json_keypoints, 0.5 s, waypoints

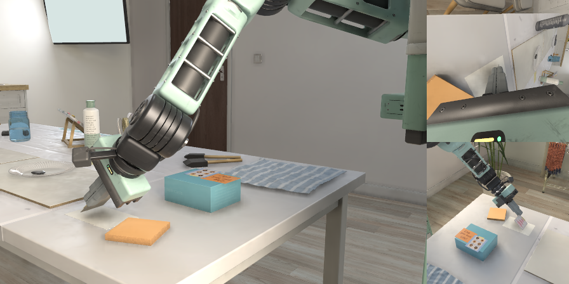R 553 485 47, 74 19 -64, 62 16 77, 0. Camera -137 757 270, 77 -61 -17, -62 -78 0
{"arm": {"points": [463.8, 461.7, 123.8, 546.4, 483.5, 38.9, 558.8, 486.8, 54.2]}}

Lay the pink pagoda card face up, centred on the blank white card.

{"arm": {"points": [453.5, 458.5, 98.0, 533.2, 479.7, 9.7, 551.3, 484.4, 31.9]}}
